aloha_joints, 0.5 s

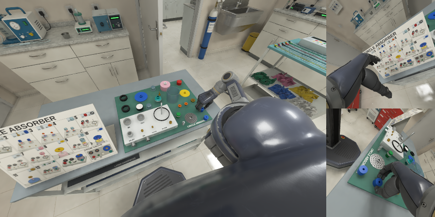R joints 89 54 -67 65 84 -104 -106, 336 -485 35, 1 0 -100, 21 98 0, 27, tips 15 26 124, 23 68 125, 6 68 125, -10 40 66, -21 39 59. L joints -91 -66 146 124 82 -114 16, 319 369 309, 0 0 -100, -100 0 0, 96, tips 15 12 123, 21 -106 124, 4 -106 125, -13 -107 122, -28 -104 102. Torso joints 559. Base. Head -30 54. Camera 95 -37 630, 51 -30 -81, -50 -86 0
[-1.582, -1.160, 2.540, 2.168, 1.440, -1.982, 0.277, 1.00, 0.015, 0.012, 0.123, 0.021, -0.106, 0.124, 0.004, -0.106, 0.125, -0.013, -0.107, 0.122, -0.028, -0.104, 0.102, 1.557, 0.948, -1.168, 1.129, 1.468, -1.814, -1.848, 0.28, 0.015, 0.026, 0.124, 0.023, 0.068, 0.125, 0.006, 0.068, 0.125, -0.010, 0.040, 0.066, -0.021, 0.039, 0.059, 0.559, 0.000, 0.000, 0.000, -0.528, 0.941]

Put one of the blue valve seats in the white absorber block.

[-1.582, -1.160, 2.540, 2.168, 1.439, -1.982, 0.277, 1.00, 0.015, 0.012, 0.123, 0.021, -0.106, 0.124, 0.004, -0.106, 0.125, -0.013, -0.107, 0.122, -0.028, -0.104, 0.102, 1.558, 0.949, -1.167, 1.134, 1.469, -1.816, -1.845, 0.08, 0.015, 0.032, 0.124, 0.024, 0.063, 0.126, 0.006, 0.063, 0.125, -0.010, 0.040, 0.065, -0.021, 0.039, 0.060, 0.559, 0.000, 0.000, 0.000, -0.528, 0.941]
